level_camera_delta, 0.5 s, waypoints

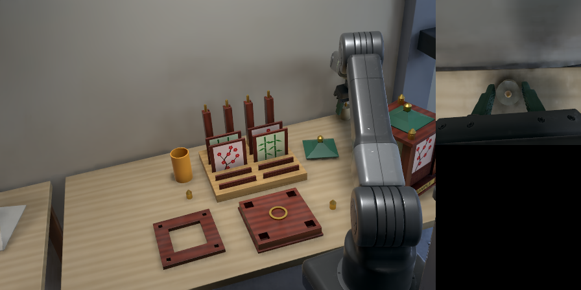R 380 862 1429, -11 94 32, 95 0 31, 46. Camera 899, -6 56 83, 99 10 0

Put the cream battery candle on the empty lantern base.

R500488501500500500483
